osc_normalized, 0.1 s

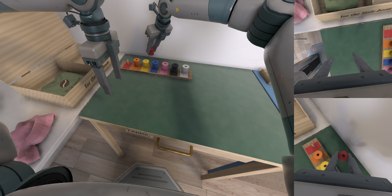R 788 65 880, 37 29 -88, 62 -78 0, 37. L 428 177 913, 0 0 -100, 99 -12 0, 80. Base. Camera 132 11 1192, 64 8 -76, 12 -99 0

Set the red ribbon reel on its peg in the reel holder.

[-0.048, 0.101, 0.019, 0.004, -0.002, 0.062, 0.48, -0.002, -0.002, 0.001, 0.000, 0.000, 0.000, -0.25, 0.000, 0.000, 0.000]
